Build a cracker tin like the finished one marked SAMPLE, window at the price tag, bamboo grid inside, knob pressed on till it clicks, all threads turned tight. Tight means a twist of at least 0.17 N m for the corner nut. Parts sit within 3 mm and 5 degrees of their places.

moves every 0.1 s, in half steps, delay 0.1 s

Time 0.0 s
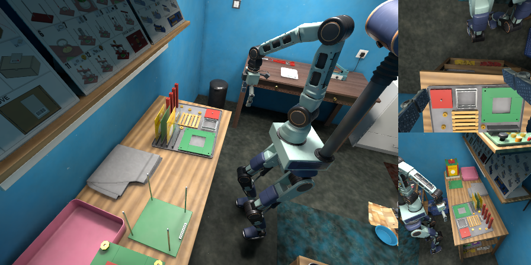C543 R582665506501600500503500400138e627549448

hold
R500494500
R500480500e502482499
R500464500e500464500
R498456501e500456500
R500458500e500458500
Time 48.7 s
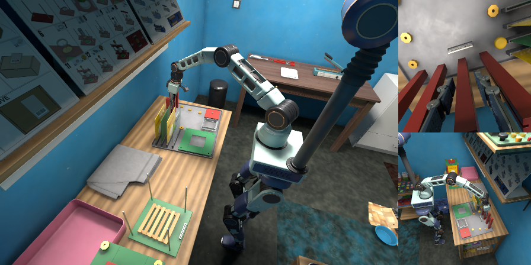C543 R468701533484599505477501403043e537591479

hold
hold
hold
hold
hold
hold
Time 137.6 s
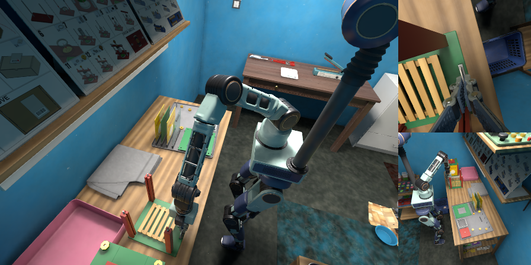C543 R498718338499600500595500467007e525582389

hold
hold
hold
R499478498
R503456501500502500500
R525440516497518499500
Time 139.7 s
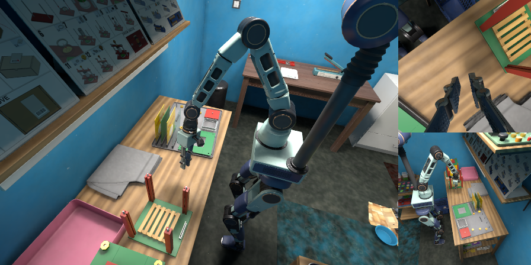C543 R494692408493597477428479434021e548553437

R438492613486578483500
R437492611485576481500
R442492607485572481500
R448494594488564482500
R462496568491548487500e485524526
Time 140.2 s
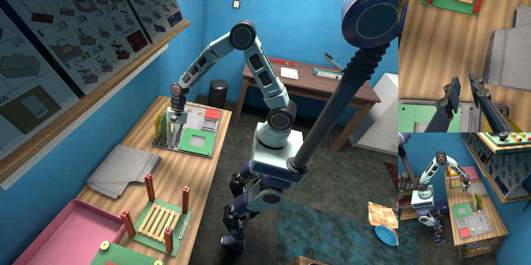C543 R478689438491595469400491501021e542560447

R477498542496528493500e493514520
R490498519498514496500e498506508
hold
hold
hold
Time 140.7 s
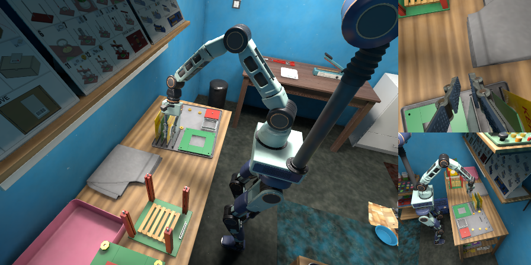C543 R473689446490594467402497521021e541563450

R510508510
R521514523501500502500
R523514542
R521506559
R518504575
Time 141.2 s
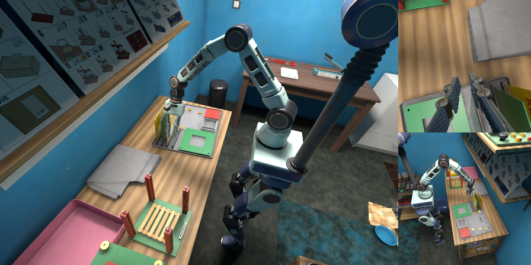C543 R477691453489594467402496521021e542563454

R515502583
R515502583
R512500577
R508500557
R505500534
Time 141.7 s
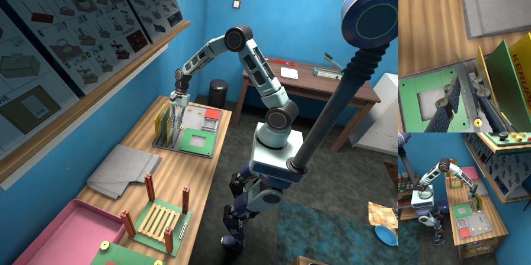C543 R482691474489594467402496521021e544567463

R502500517
hold
hold
R499500498502500499479
hold
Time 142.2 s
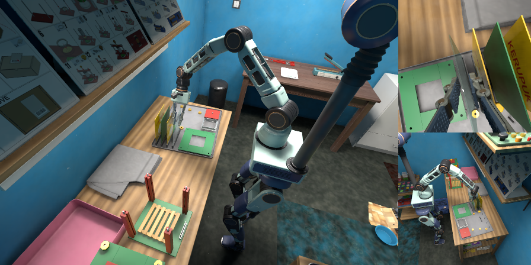C543 R482691477489594467402496521021e544567464

hold
hold
hold
hold
hold
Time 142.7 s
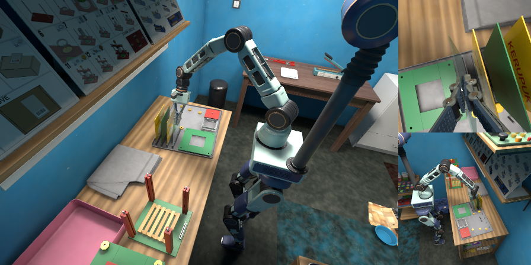C543 R482691477490594468402496521001e544567463

hold
R503488501
R503474501
R500468500
R503470496
R509478479
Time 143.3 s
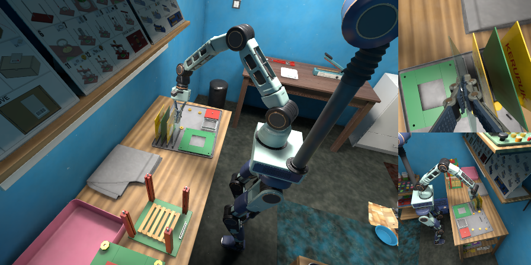C543 R482686477489594468402496521001e546564461

R519480456
R532474421500502500500
R545468394501502497500
R550464382501502497500
R551462379501502497500
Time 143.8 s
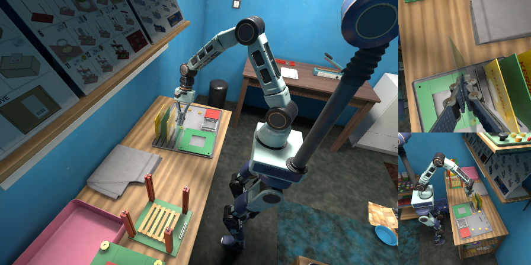C543 R490679457489594469403496522001e556551448

R549462380500504496500
R546460380
R542460380499502498500
R539458379501502497500
R535458376501502497500
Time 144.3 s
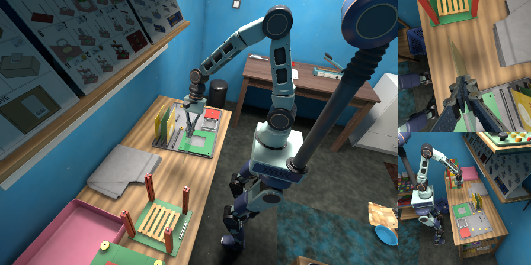C543 R503668424489595471403497526001e573540429

R533456375499502498500
R529456377498504496500
R527454377
R521454375499502498500
R515452376499502498500
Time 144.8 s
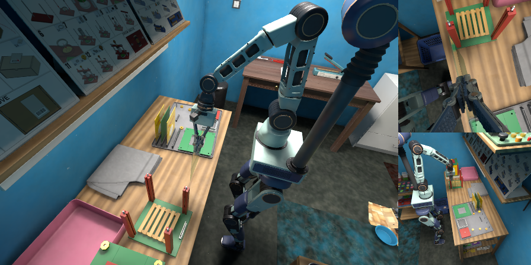C543 R511656390490596472404499528001e588537419

R506448376499502498500
R499446376499502498500
R493446377
R485446381497502499500
R481444385497504499500
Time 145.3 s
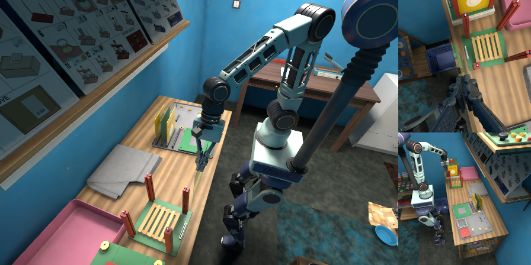C543 R511642357491596474405499530001e583538416

R482450396
R488462423497502499500
R492478452
R496490480
R497496495
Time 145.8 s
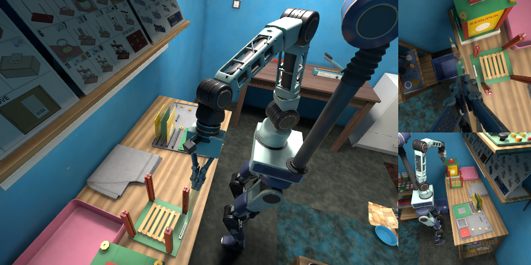C543 R507632336491596474405500532001e574540412

R500498500500500500500
hold
hold
R477504503e477506503
R453508505
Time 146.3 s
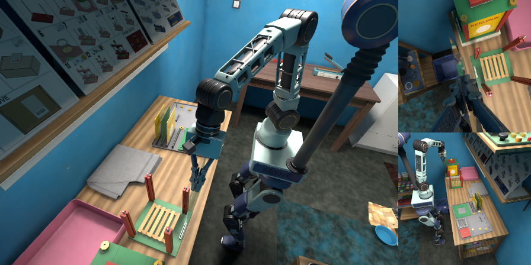C543 R507632336491596474405500532001e572540412

R431516508
R429520507501500502500
R453522505
R483520502
R500510500
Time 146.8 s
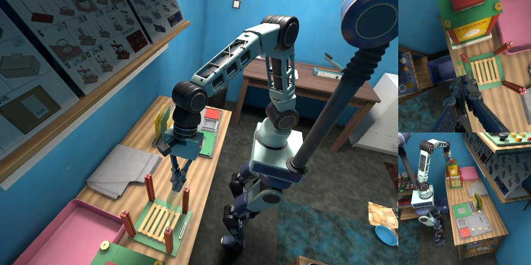C543 R492637337491596474405500532001e561545411

hold
hold
hold
R500502500
R500506500500498500500
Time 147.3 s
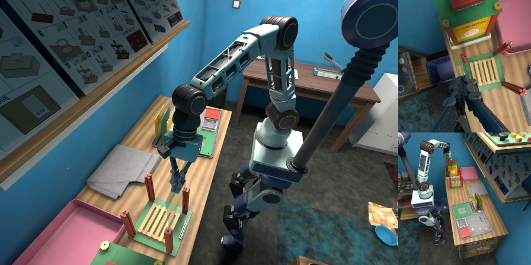C543 R492638337490596474405499532001e561545411

R499508498
R499510498
R501510497
R500500500
R501500502
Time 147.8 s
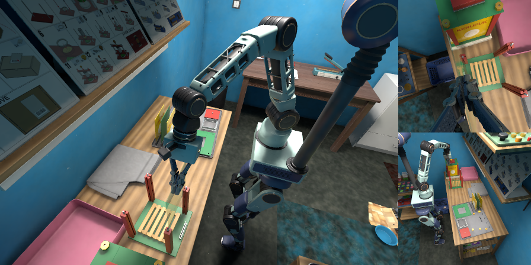C543 R492639337490596474405499531001e560545411

hold
hold
hold
hold
hold
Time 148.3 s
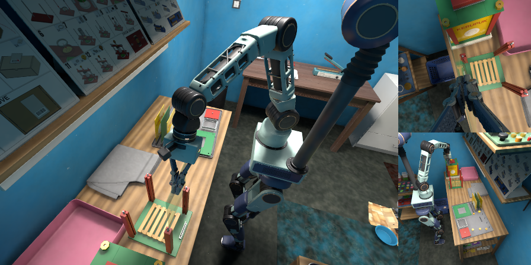C543 R492639337491596474405499531001e560545411

R501496502
R498494501500502500500
R498498501
R498504501
R499510498
R499510498
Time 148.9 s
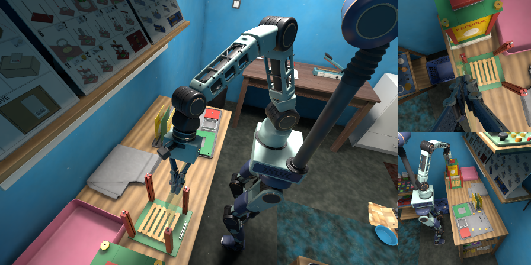C543 R492639337490596474405499532001e560545411

R500498500
R500498500
hold
hold
hold
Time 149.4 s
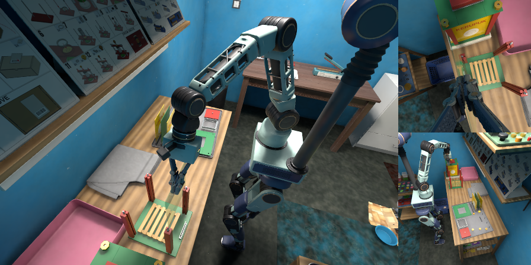C543 R492639337490596474405499532001e560545411

hold
R503498501
R504496503
R504496503500498500500
R501502502
R500506500
R500508500
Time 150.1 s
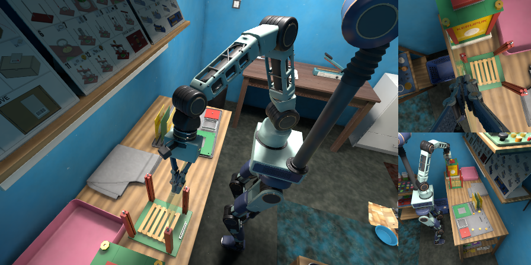C543 R492639337491596474405499531001e561545411

R499508498
R498508496
R497508495
R498510496
R500510500
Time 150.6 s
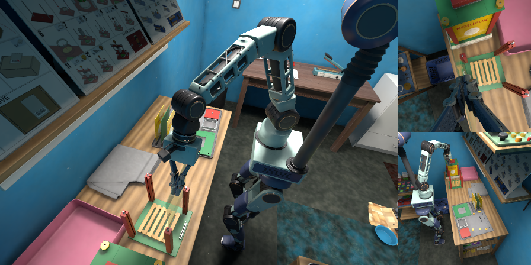C543 R492641337491596474405499531001e559545410

R500500500
R501498502
hold
hold
hold
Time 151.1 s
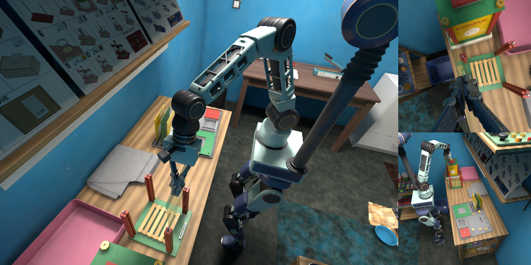C543 R492641337491596474405499531001e560545410

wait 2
R498496501
R497496499
R497500499
R500506500
R500508500
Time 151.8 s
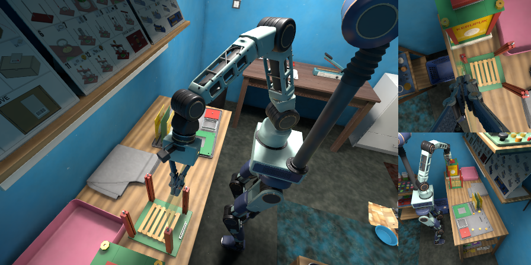C543 R491641337491596474405499531001e559545410

R500500500
hold
hold
hold
hold
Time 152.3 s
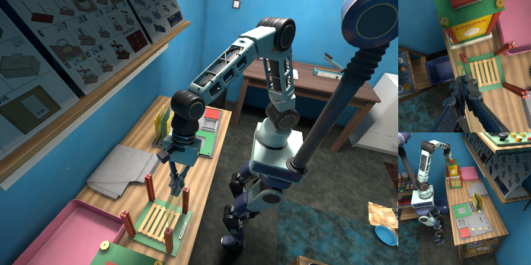C543 R492641337491596474405499531001e559545410

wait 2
R500498500
R497494499
R497496499500498500500
R500502500
R500508500
R500508500
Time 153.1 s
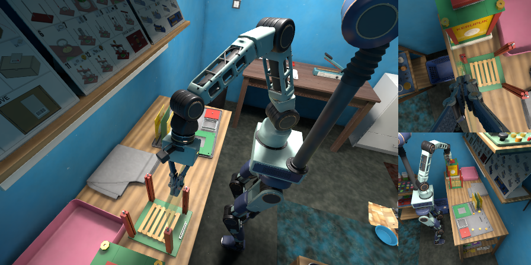C543 R491641336491596474405499530001e559546410

R500500500
hold
hold
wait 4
R500496500
R500494500500502500500
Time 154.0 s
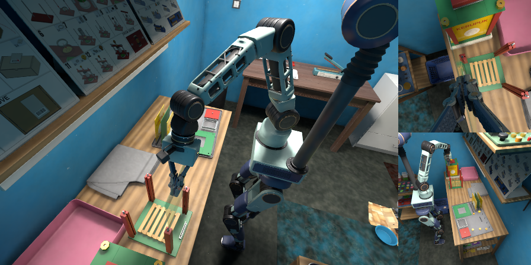C543 R491641336491596474405499530001e559546410

R500498500
R500504500
R500508500
R500508500
R500500500
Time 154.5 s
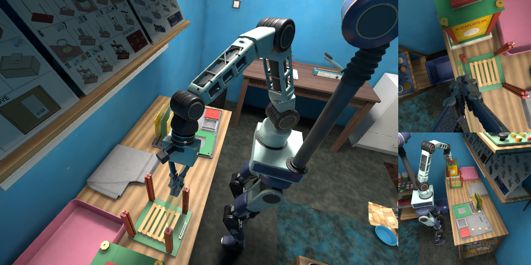C543 R491641336491596475405499531001e559546410

hold
hold
hold
hold
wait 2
R498496501500502500500
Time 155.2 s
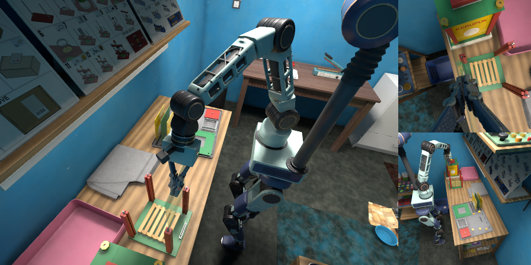C543 R491641336491596475405499531001e559546410

R498494501499504498500
R500498500
R501506502
R500508500
R500508500
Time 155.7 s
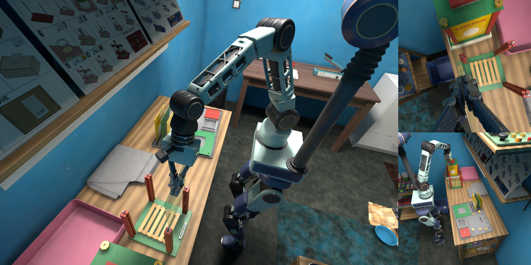C543 R491642337491596474405500533001e559546410

R500508500
R500506500
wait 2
R500500500
hold
R501502502
